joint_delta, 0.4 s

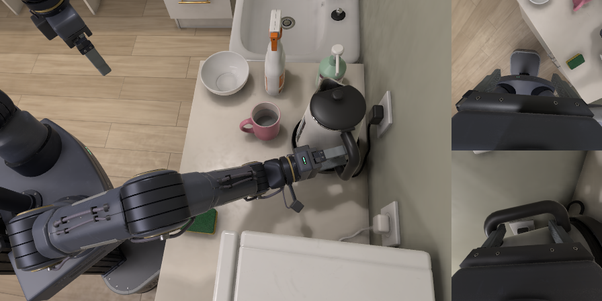R joints 20 54 -4 87 1 -59 78, 698 -454 127, 91 -42 0, 4 7 -100, 92. L joints -49 23 -7 74 -12 97 43, 377 1 368, 0 0 -100, 0 -100 0, 110. Torso joints 548. Camera 392 -547 840, 12 37 -92, 79 -60 -14

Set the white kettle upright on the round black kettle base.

R501504501500498492501518 L501500500499500500499500
